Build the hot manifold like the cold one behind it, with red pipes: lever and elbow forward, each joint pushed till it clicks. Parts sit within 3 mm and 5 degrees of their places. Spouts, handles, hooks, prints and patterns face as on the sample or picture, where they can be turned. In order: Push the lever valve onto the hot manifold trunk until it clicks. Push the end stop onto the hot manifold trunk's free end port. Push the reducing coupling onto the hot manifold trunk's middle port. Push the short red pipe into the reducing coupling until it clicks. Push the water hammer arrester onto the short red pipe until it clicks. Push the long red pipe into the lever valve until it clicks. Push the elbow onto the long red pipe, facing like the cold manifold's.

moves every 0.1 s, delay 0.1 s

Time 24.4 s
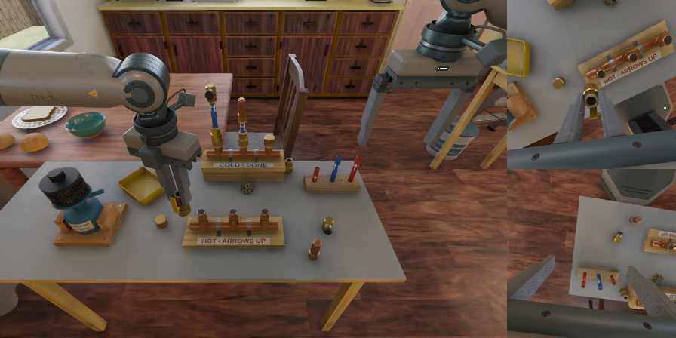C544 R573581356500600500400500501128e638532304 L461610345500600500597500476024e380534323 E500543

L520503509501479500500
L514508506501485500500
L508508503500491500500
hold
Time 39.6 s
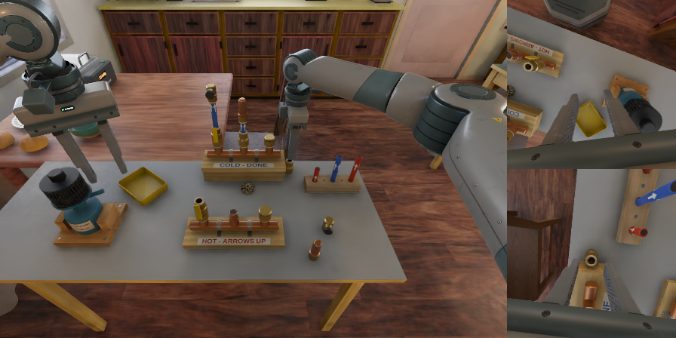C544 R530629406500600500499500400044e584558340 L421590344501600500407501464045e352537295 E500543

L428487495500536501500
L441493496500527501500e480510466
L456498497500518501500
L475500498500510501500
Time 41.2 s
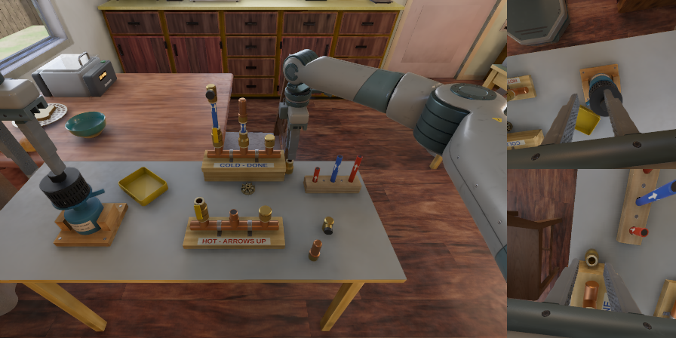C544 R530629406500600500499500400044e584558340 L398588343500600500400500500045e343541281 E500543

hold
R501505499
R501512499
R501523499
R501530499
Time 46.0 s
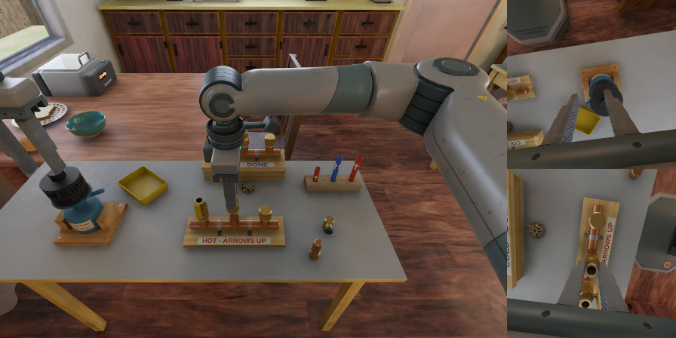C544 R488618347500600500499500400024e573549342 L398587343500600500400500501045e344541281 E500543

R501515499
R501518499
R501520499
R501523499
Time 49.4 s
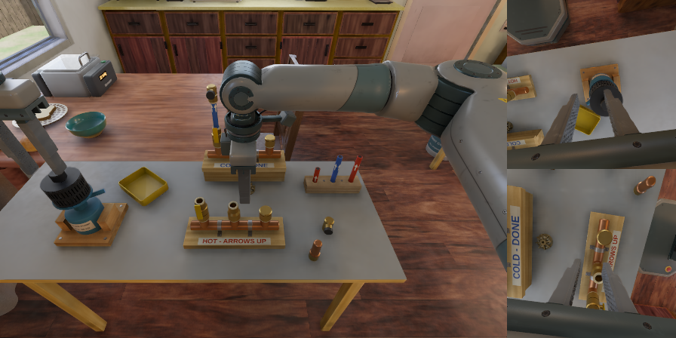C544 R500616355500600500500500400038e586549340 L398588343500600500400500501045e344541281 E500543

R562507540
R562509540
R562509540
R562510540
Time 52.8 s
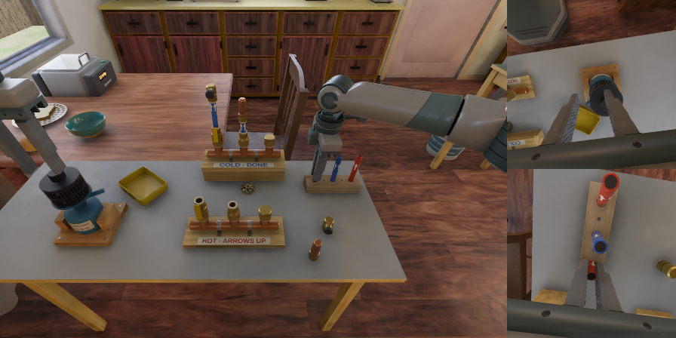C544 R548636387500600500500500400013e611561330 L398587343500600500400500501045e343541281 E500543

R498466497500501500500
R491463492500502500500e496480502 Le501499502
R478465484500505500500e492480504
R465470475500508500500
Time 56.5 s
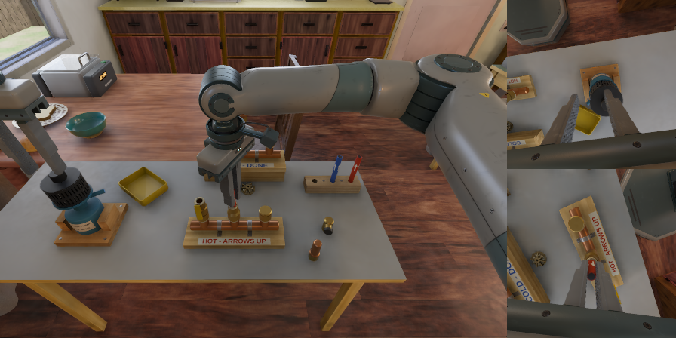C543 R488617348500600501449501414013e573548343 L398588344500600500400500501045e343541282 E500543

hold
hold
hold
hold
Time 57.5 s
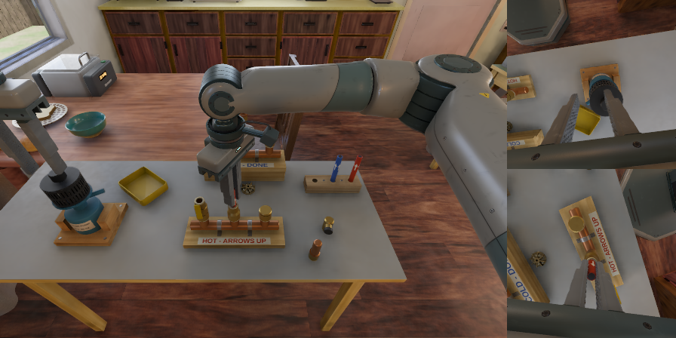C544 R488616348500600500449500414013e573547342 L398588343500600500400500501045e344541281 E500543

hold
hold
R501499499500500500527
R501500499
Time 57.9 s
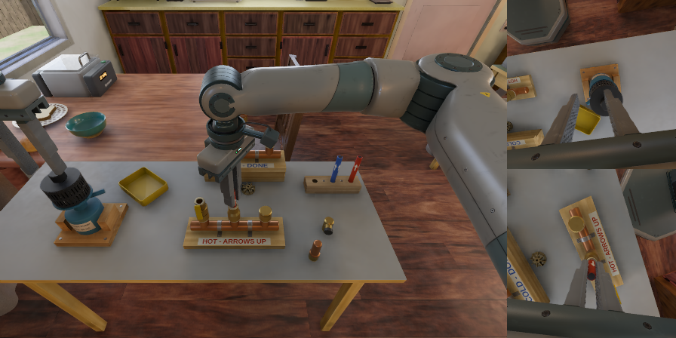C544 R488617348500600500449500414016e573547342 L398588343500600500400500501045e344541281 E500543

hold
R501502499
hold
R501500499
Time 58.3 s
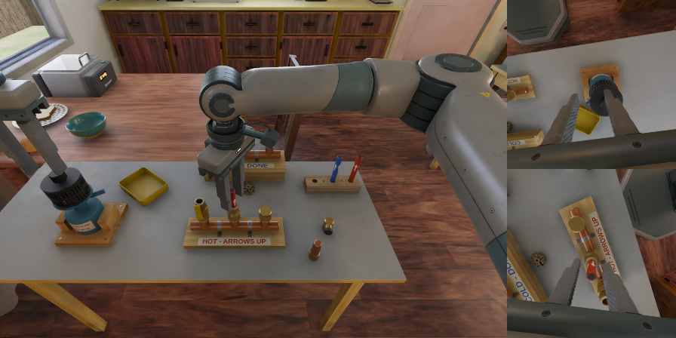C544 R488617348500600500449500414040e573547342 L398588343500600500400500501045e344541281 E500543

R501492499
R501481498
R501467498
R504460497
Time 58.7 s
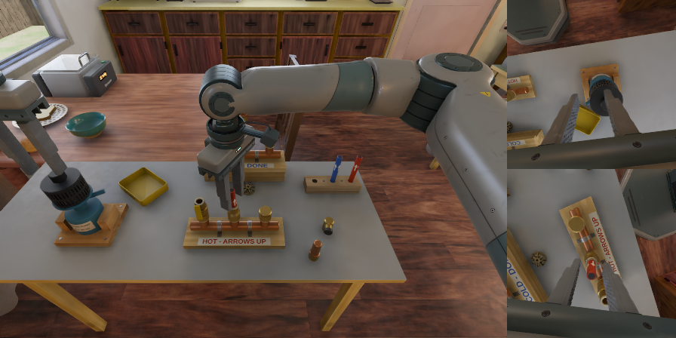C544 R488614347500600500449500414040e573545342 L398588343500600500400500501045e344541281 E500543

R516467493
R529481489
R546501483e544500492
R557517479e556508489
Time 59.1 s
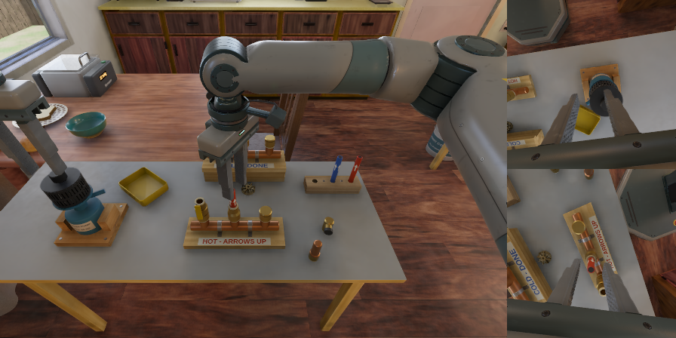C544 R493605346500600500449500414040e580541340 L398588343500600500400500501045e344541281 E500543

R563528477e562516486
R564534475
R564536475
R563538475
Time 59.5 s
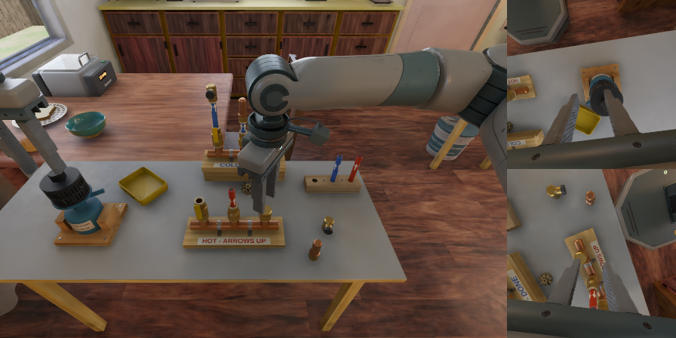C544 R511613339500600501449501414040e598545335 L398587343500600500400500501045e343541281 E500543

R563537476
R560536477
R550530480
R537524485
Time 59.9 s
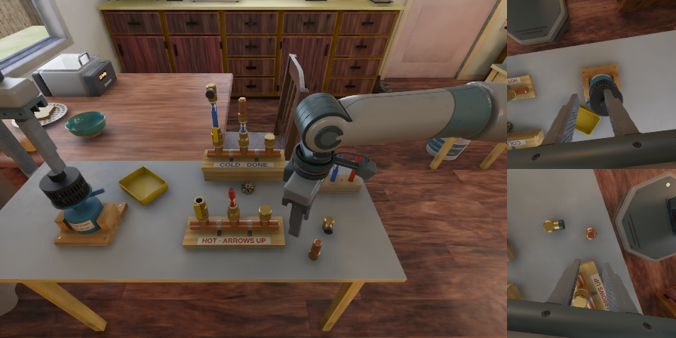C544 R532626331500600501449500414040e616553327 L398587343500600500400500501045e343541281 E500543

R522515490
hold
hold
hold
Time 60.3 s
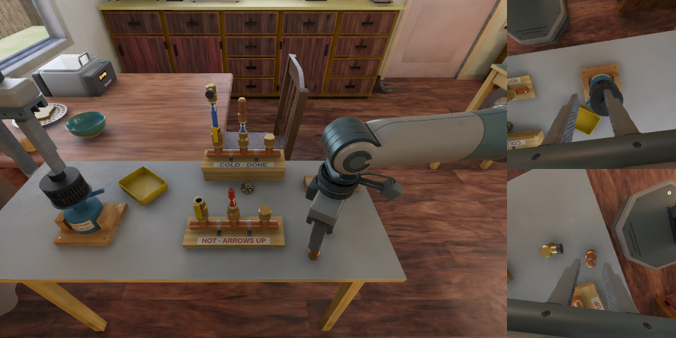C544 R537629329500600500449500414040e622556324 L398587343500600500400500501045e343541281 E500543

hold
R501506500
R501513500
R501523500
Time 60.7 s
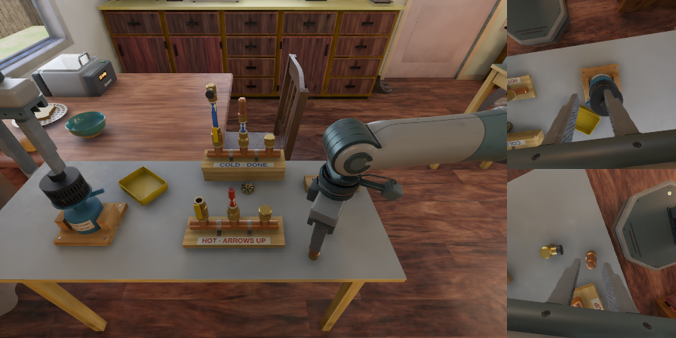C544 R537632329500600500449500414040e621557324 L398587343500600500400500501045e343541281 E500543

R501530499
R501531499e499518500
R501527499
hold
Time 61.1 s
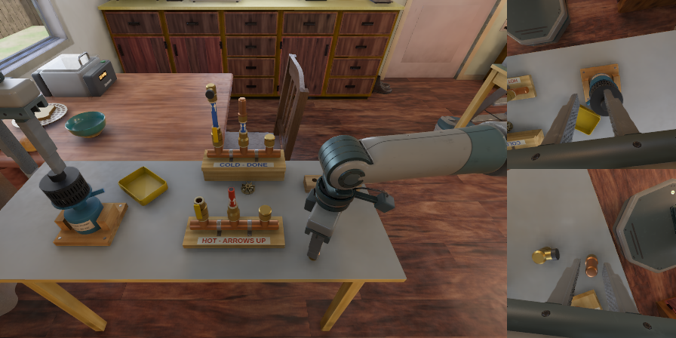C544 R537640329500600500449500414040e621562324 L398587343500600500400500501045e343541281 E500543

R501509499
hold
hold
hold
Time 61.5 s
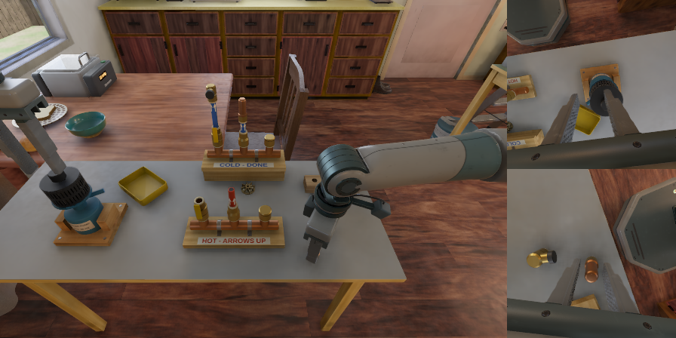C544 R537642329500600500449500414040e621564324 L398588343500600500400500501045e343541281 E500543

hold
R500499499500500501460
L501499499
hold
hold
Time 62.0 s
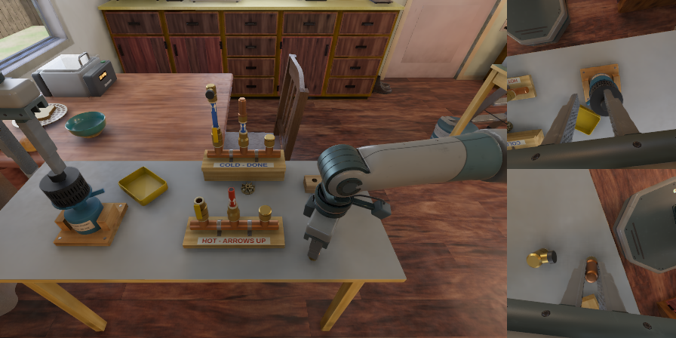C544 R537642329500600500449500414019e621564323 L398588343500600500400500500045e343541281 E500543

R500494500
R499486500
R491474503
R479463507
R465454512
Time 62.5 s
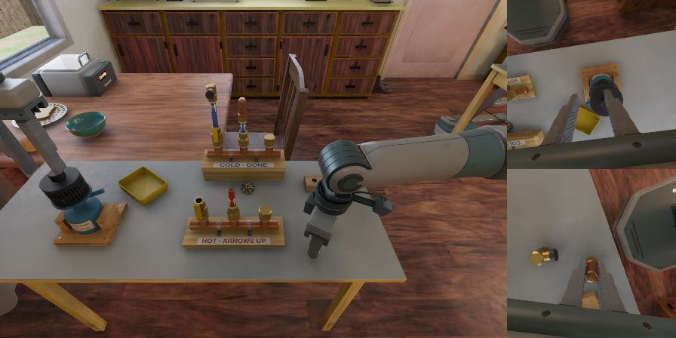C544 R535637330499600500449500414019e619560325 L398588343500600500400500501045e343541281 E500543

R456447516
R451444517
R449442517
R448442517e447461520
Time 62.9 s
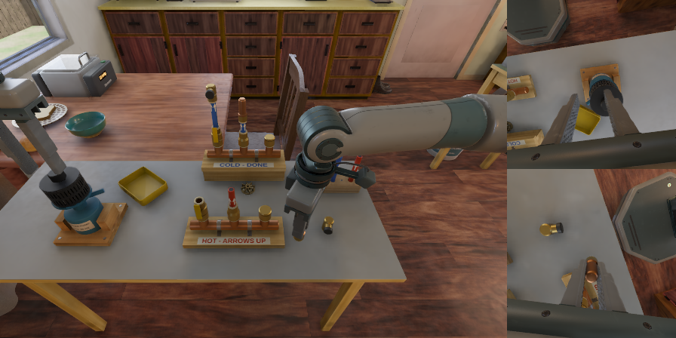C544 R523623335500600500449500414019e606550333 L398588343500600500400500501045e343541281 E500543

R448443517
R447444518
R446446519
R446452518
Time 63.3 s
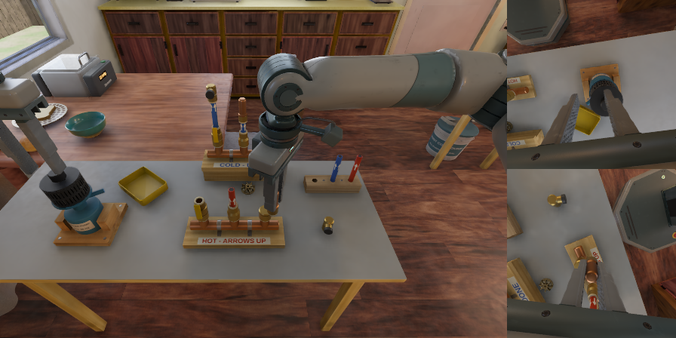C544 R507605341500600500449500414019e589539338 L398588343500600500400500501045e343541281 E500543

R448463517
R457479514
R469497510
R482507506
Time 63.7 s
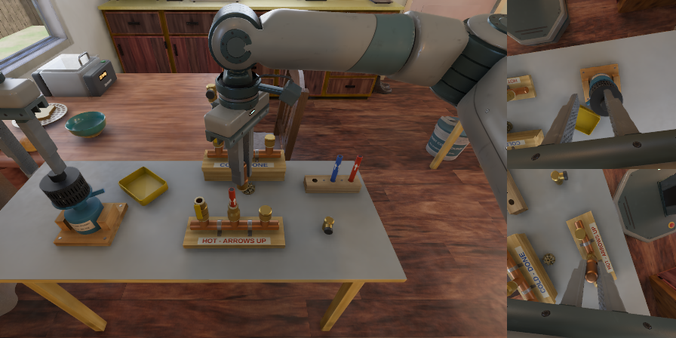C544 R490595347500600500449500414019e575534340 L398588343500600500400500500045e344541281 E500543

hold
hold
hold
R501500499
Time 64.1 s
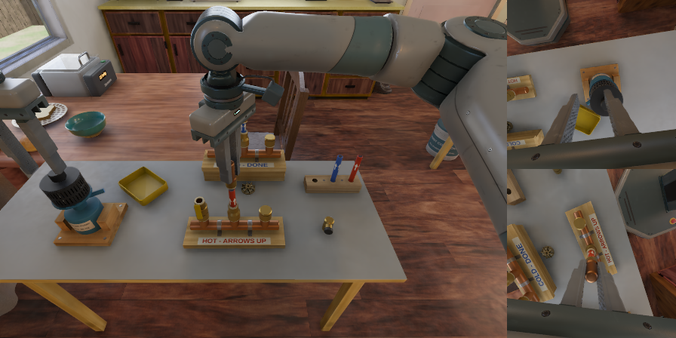C544 R488597347499600500449500414019e573535340 L398588343500600500400500501045e344541281 E500543

hold
hold
R501503499
R502506499
R502509499
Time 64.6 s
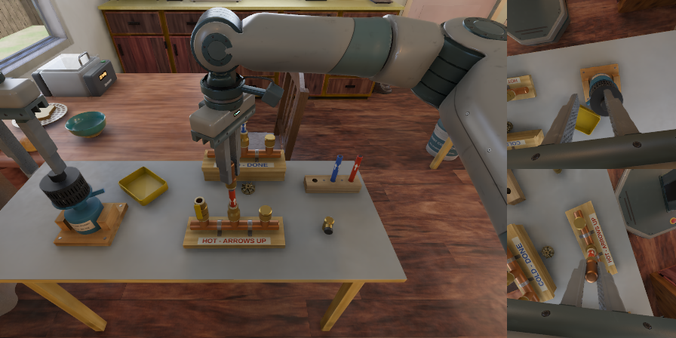C544 R488597348499600500449500414019e573536340 L398588343500600500400500501045e344541281 E500543

R502511499
R501513499
R501515499
R501516499e497509502
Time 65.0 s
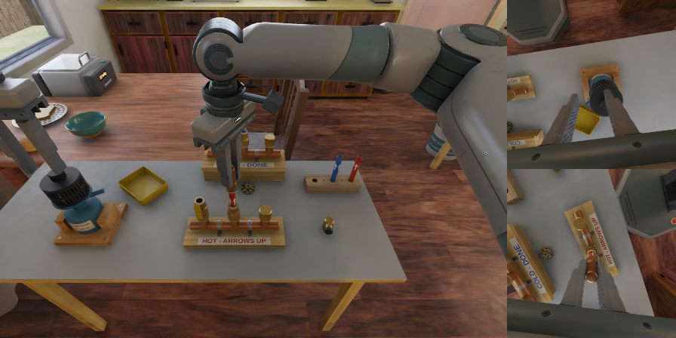C544 R488601348500600500449500414019e573538341 L398588343500600500400500501045e344541281 E500543

R501518499e497510502
R501517499e497510502
R501517499e499509501
R501518499e498512502
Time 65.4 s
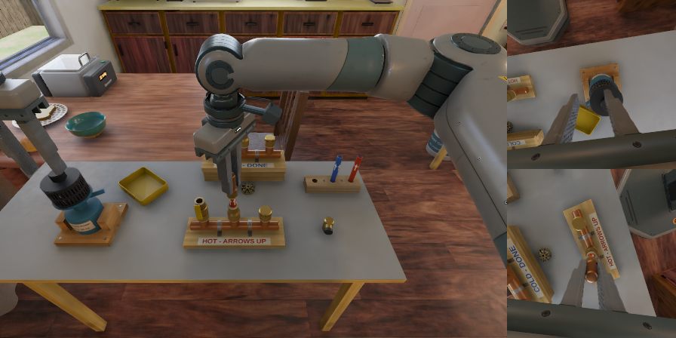C543 R488606348500600500449500414019e573540342 L398588343500600500400500501045e344541281 E500543

R501520499e498513502
hold
hold
hold
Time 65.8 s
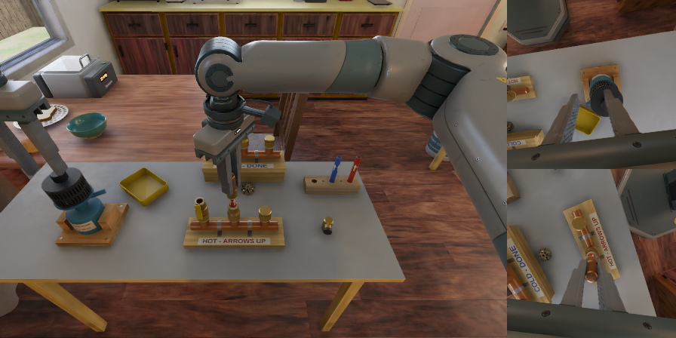C543 R488606349500600501449501414019e573541343 L398589344500600500400500501045e343541283 E500543

hold
R501509499
R501500499
R501498499
hold
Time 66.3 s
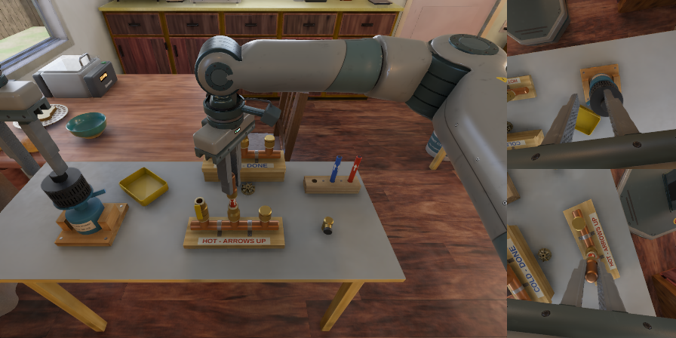C543 R488606348500600500449500414019e573540342 L398589344500600500400500500045e344541282 E500543

hold
hold
hold
hold
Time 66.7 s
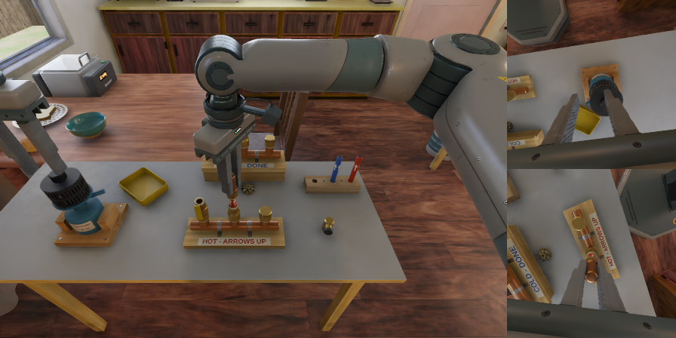C544 R488606348500600500449500414019e573540341 L398588343500600500400500501045e344541281 E500543

R501499499500500500516
hold
R501500499
R501501499
R501502499
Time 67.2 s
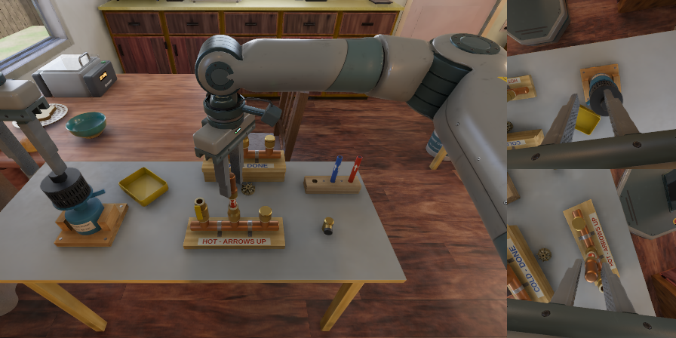C544 R488606348500600500449500414035e573540341 L398588343500600500400500501045e344541281 E500543

R501501499
R501493499
R501482499
R501467499
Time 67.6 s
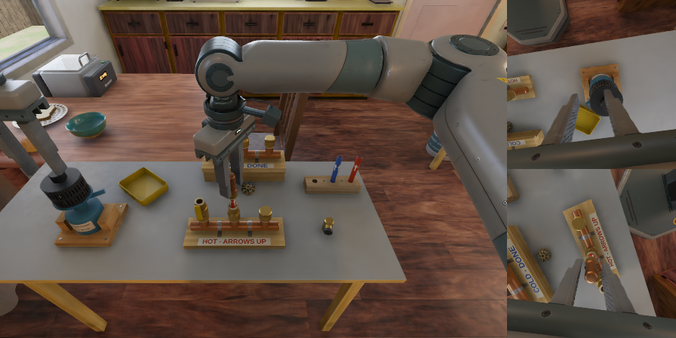C544 R488605348500600500449500414035e573540341 L398588343500600500400500501045e344541281 E500543

R503456499
R513457504
R526464510
R542479518e534492492
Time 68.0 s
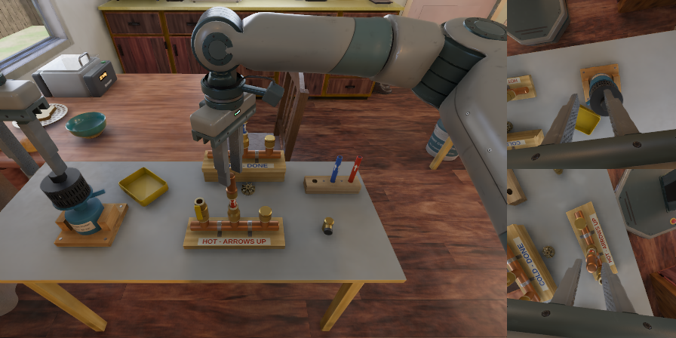C544 R490594348500600500449500414035e575533340 L398588343500600500400500501045e344541281 E500543

R555491524e546499490
R563502527
R566508529
R566513528
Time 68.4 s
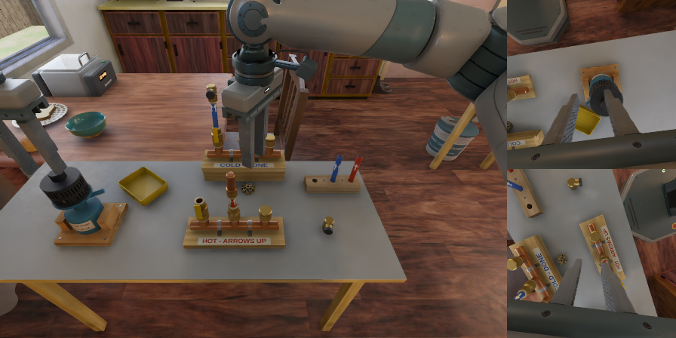C544 R508590357499600500449500414035e590533336 L398588343500600500400500501045e344541281 E500543

R565516528
R565519528
R565520529e543517484
R565522528e540515483
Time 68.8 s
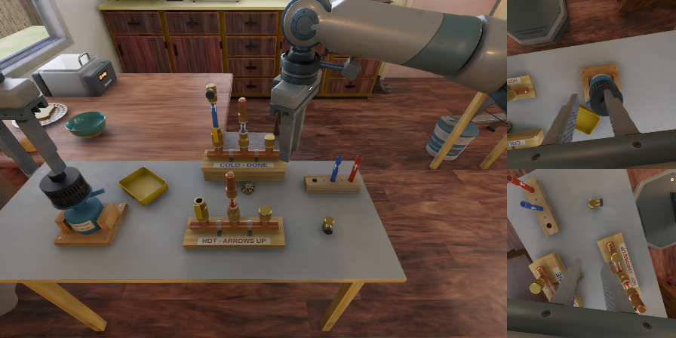C544 R525595365499600500449500414035e605539331 L398588343500600500400500501045e343541281 E500543

R565522528
R564523528
R564522528
R564522528
